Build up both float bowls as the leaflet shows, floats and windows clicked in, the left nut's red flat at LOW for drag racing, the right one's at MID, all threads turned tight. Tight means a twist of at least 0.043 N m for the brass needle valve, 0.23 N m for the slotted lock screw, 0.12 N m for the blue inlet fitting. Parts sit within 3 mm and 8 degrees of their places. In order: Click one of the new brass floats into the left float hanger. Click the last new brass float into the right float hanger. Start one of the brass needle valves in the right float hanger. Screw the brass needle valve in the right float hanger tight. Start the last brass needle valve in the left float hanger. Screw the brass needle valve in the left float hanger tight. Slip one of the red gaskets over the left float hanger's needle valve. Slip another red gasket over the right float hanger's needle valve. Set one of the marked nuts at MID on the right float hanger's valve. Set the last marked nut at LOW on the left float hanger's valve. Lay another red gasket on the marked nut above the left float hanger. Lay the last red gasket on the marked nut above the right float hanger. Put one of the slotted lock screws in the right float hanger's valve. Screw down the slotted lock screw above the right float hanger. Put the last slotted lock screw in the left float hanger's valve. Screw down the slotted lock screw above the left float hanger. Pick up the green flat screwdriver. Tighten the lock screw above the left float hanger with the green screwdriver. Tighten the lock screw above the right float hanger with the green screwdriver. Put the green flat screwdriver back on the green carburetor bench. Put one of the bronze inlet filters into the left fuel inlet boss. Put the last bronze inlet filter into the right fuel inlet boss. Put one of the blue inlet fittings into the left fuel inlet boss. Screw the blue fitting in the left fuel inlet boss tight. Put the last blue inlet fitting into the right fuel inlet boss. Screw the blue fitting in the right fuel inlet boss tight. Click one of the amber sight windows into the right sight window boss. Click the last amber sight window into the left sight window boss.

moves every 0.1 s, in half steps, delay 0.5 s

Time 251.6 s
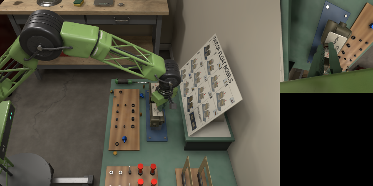C548 R527714412496600505419499441013e425602402

R500478500498504500500
R500460500498512498500
R498468502496530496500
R498490504494544496500
R498508504494542496500
R498516502496534496500
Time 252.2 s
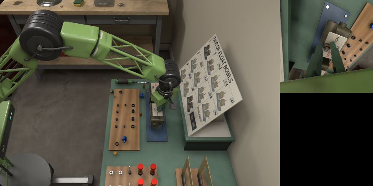C548 R527714412496600505419499441021e425602402

R498526500498520498500
R500528500500508500500
R500516500500502500500
R500504500
hold
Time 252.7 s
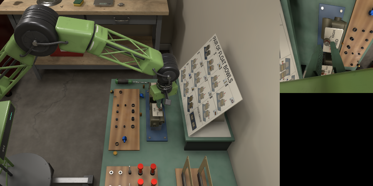C548 R527709413499600501406500466021e422598403

hold
R500502500500486500500
R500500500500470500500
R500500500500450500500
R500500500500432500500
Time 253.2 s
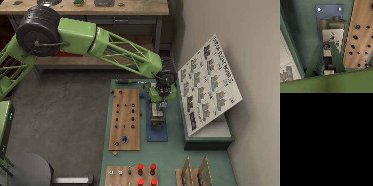C548 R527713413500600500403500475021e423600404

R500500500500422500500
R500500500500422500500
R500500500500422500500
R502500500500422500500
R500500500500424500500
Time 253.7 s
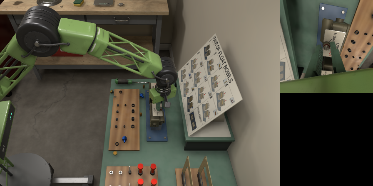C548 R527714413500600500411500454021e423600404

R500500500500448500500
hold
hold
R500500500500500500486
hold
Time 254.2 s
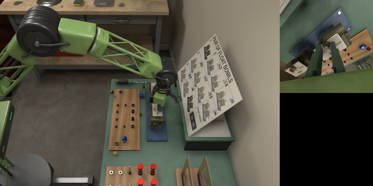C548 R527714413500600500460500408021e423600404

hold
hold
R500500500500502500500
R500500500500528500500
R500500500500560500500
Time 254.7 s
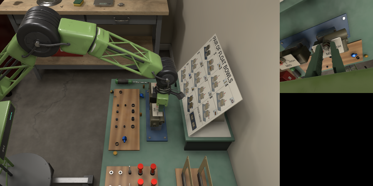C548 R527714413500600500490500401019e423600404

R500500500500574500500
R500500500500578500500
R500500500500578500500
R500500500500578500500
R500500500500578500500
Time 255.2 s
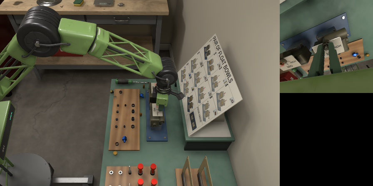C548 R527714413500600500481500402013e423600404

R500500502500578500500
R500500502500578500500
R500500502500578500500
R502500502500578500500
R502500502500578500500
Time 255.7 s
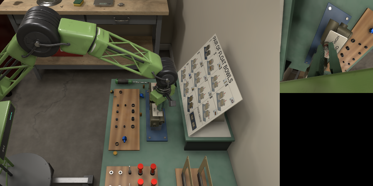C548 R527714412500600500424500435013e423600404

R502500502500578500500
R502500502500578500500
R502500502500578498500
R502500502500578498500
R502500502500578500500
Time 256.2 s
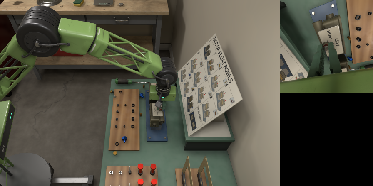C548 R527714412500600500401500512013e423600404

R502500502500578500500
R502498502500578498500
R504498500500578498500
R504498500500578500500
R504498500500578498500
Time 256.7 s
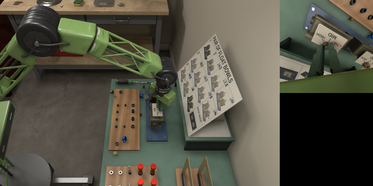C548 R526714412500600500436500577013e423600404

R504498500500578498500
R502498500500578498500
R502498500500578498500
R502498500500578498500
R502498500500578500500
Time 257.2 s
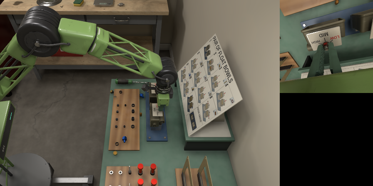C548 R526714413499600500506500600013e423600404

R502498500500578500500
R502498498500578498500
R502498498500578498500
R502498500500578500500
R502498500500578500500
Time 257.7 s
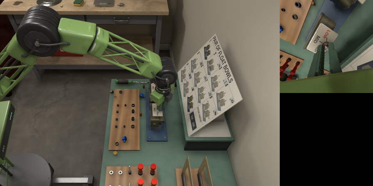C548 R526714413500600500573500568013e423600404

R502498498500578500500
R502498498500578500500
R502498498500578498500
R502498500500578498500
R500498500500580500500
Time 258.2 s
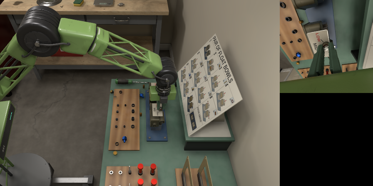C548 R527714413500600500600500500013e423600404

R500498498500578500500
R500498498500576500500
R500498498500552500500
R500498500
hold
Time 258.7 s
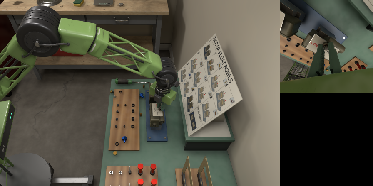C548 R527714413500600500578500437013e423600404

hold
hold
hold
hold
R500496500
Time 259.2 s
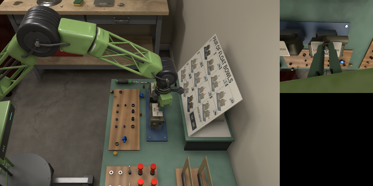C548 R527714413500600500528500404013e423600404

hold
hold
R500496500500500500510
R500496500500500500508
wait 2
R500502500500488500500
R500500500500458500500
R500500500500432500500
R500500500500422500500
R500500500500422500500
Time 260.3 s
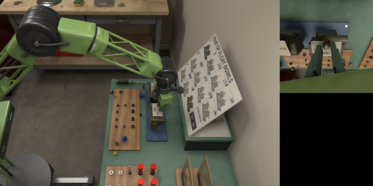C548 R527713413500600500528500404021e423599404

R500500500500422500500
R500500500500422500500
R500500500500422500500
R500500500500424500500
R500500500500424500500
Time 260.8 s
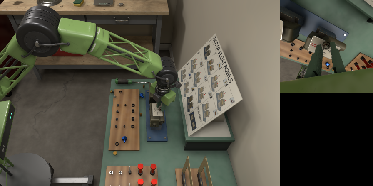C548 R527713413500600500572500431021e423600404

R500500500500422500500
R500500500500422500500
R500500500500422500500
R500500500500422500500
R500500500500422500500
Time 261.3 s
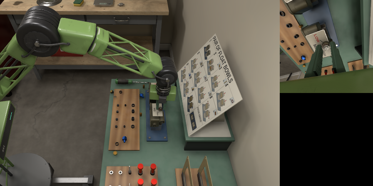C548 R527713413500600500600500499021e423600404

R500500500500422500500
R500500500500422500500
R500500500500422500500
R500500500500424500500
R500500500500424500500
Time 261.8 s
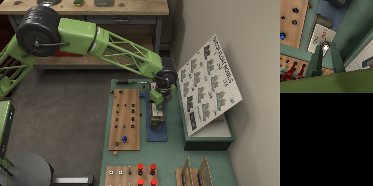C548 R527713413500600500573500568021e423600404

R500500500500422500500
R500500500500422500500
R500500500500422500500
R500500500500422500500
R500500500500422500500
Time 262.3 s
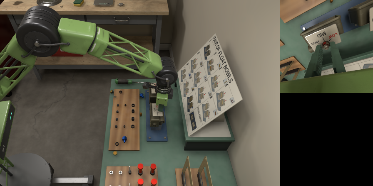C548 R527713413500600500507500600021e423600404

R500500500500422500500
R500500500500422500500
R500500500500424500500
R500500500500424500500
R500500500500422500500
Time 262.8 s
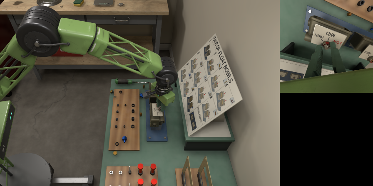C548 R527713413500600500436500577021e423600404

R500500500500422500500
R500500500500422500500
R500500500500422500500
R500500500500422500500
R500500500500422500500
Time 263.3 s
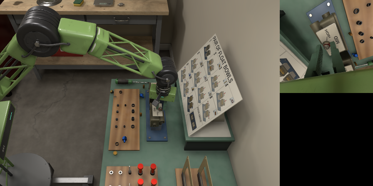C548 R527713413500600500401500513021e423600404

R500500500500422500500
R500500500500424500500
R500500500500424500500
R500500500500422500500
R500500500500434500500
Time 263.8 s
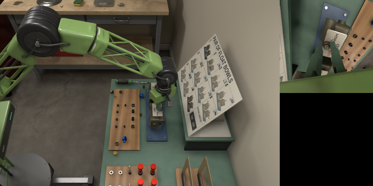C548 R527713413500600500419500441021e423600404

R500500500500466500500
hold
hold
R500500500500500500486
hold
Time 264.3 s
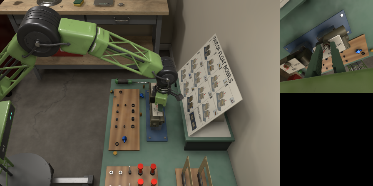C548 R527714413500600500480500402021e423600404

hold
hold
hold
hold
R500498500500512500500
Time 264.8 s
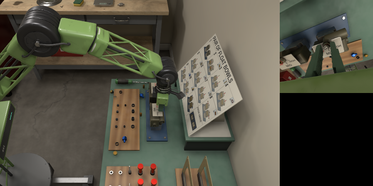C548 R527714413500600500489500401017e423600404

R500498500500544498500
R500498500500570498500
R500498500500578500500
R500498500502578500500
R500498500502578500500
R500498500500578500500
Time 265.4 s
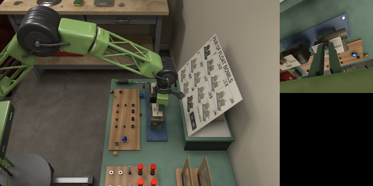C548 R527714413500600500485500401013e423600404

R500498500500578500500
R500498502500578500500
R500498502500578500500
R500498502500578500500
R502498500500578500500
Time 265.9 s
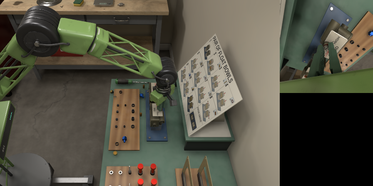C548 R527714413500600500424500435013e423600404

R502498500500578500500
R502498502500578500500
R502498502500578500500
R502498502500578498500
R502498502500578498500
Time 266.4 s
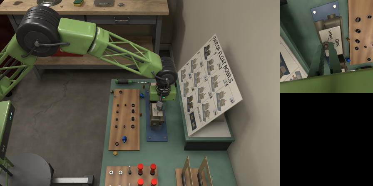C548 R527714412500600500400500505013e423600404

R502498500500578498500
R502498500500578498500
R502498500500578500500
R502498502502578500500
R502498500500578498500
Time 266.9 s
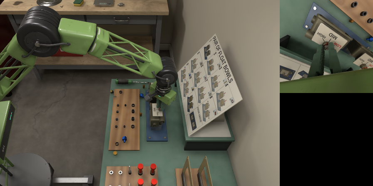C548 R526714412500600499431500572013e423600404

R502498500500578498500
R502498500500578500500
R502498500500578500500
R502498500500578498500
R502498500500578498500
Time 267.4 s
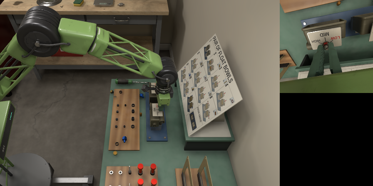C548 R526714413499600500492500600013e423600404

R502498500500578500500
R502498500500578500500
R502498500500578498500
R502498500500578498500
R502498500500578500500
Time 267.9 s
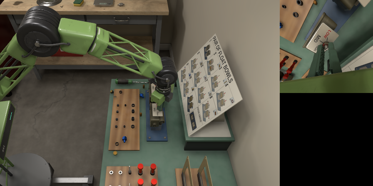C548 R526714413500600500568500573013e423600404

R502498498500578500500
R502498498500578498500
R502498500500560498500
R500498500500528500500
hold
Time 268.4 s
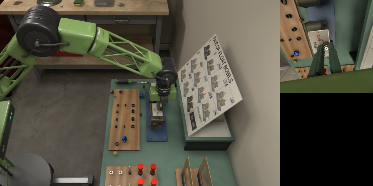C548 R527714413500600500600500507013e423600404

hold
R502498498500534500500
R502498500500568500500
R500498500500578500500
R500498500500578500500
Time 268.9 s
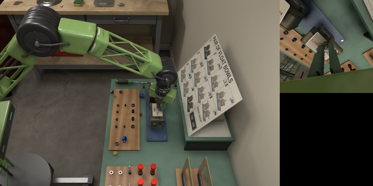C548 R527714413500600500587500451013e423600404

R500498500500576500500
R500498500500550500500
R500498500498518500500
hold
hold
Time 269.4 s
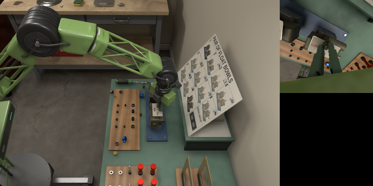C548 R527714413500600500561500420013e423600404

R500498500500500500510
R500498500500500500508
hold
hold
R500500500500488500500
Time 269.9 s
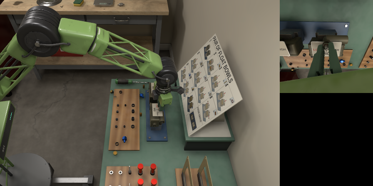C548 R527714413500600500527500404013e423600404

R500500500500456500500
R500500500500432500500
R500500500502424500500
R500500500502422500500
R500500500500422500500
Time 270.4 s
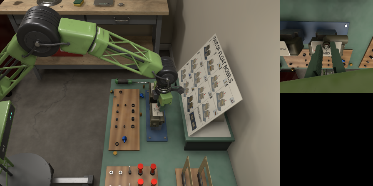C548 R527713413500600500527500404021e423600404

R500500500500422500500
R500500500500422500500
R500500498500422500500
R500500500500422500500
R500500500500422500500
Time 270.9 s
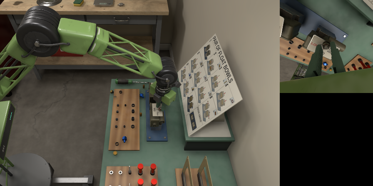C548 R527713413500600500577500436021e423600404

R500500500500422500500
R500500500500422500500
R500500500500422500500
R500500500500422500500
R500500500500422500500
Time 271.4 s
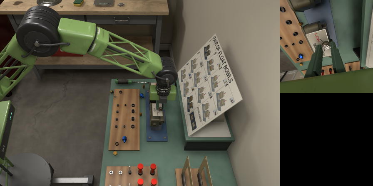C548 R527713413500600500600500499021e423600404

R500500500500424500500
R500500500500424500500
R500500500500422500500
R500500500500422500500
R500500500500422500500
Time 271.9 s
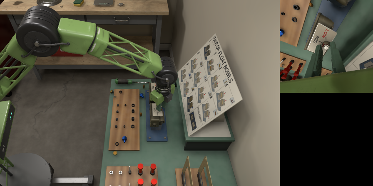C548 R527713413500600500568500573021e423600404

R500500500500422500500
R500500500500422500500
R500500500500422500500
R500500500500422500500
R500500500500422500500
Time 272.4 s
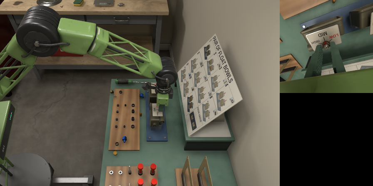C548 R527713413500600500507500600021e423600404

R500500500500422500500
R500500500500422500500
R500500500500422500500
R500500500500422500500
R500500500500424500500
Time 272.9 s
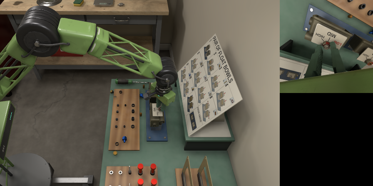C548 R527713413500600500431500572021e423600404

R500500500500424500500
R500500500500422500500
R500500500500422498500
R500500500500422498500
R500500500500422500500
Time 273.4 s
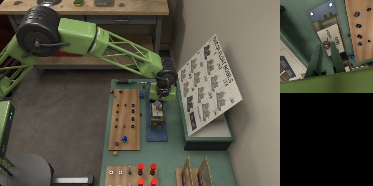C548 R527713413500600500400500504021e423600404

R500500500500422500500
R500500500500422500500
R500498500500422500500
R502502500500434500500
R500500500500466500500
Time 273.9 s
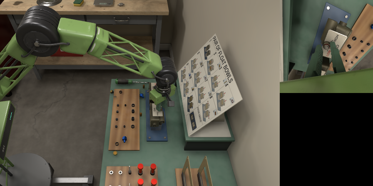C548 R527713413500600500424500435021e423599404

hold
R500500500
R500502500500500500486
R500500500
hold
